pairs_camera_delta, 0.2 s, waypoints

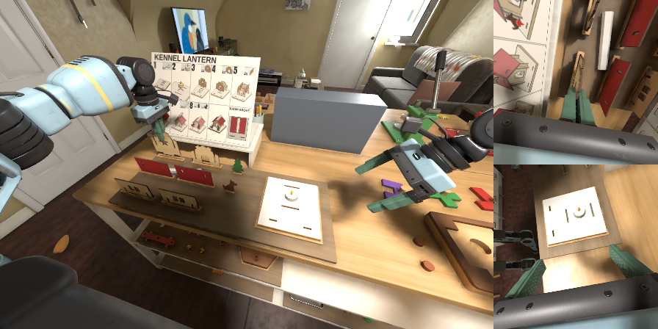R 291 53 395, -55 52 66, 25 -65 72, 110. L -310 -106 601, 0 74 67, -26 65 -72, 4. Base. Head 15 42. Camera 1261, 0 -74 -67

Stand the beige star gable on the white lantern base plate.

L: position x=+1 y=-2 z=-9 grip=-3 | base forward=+0 left=+0 turn_left=+0.0
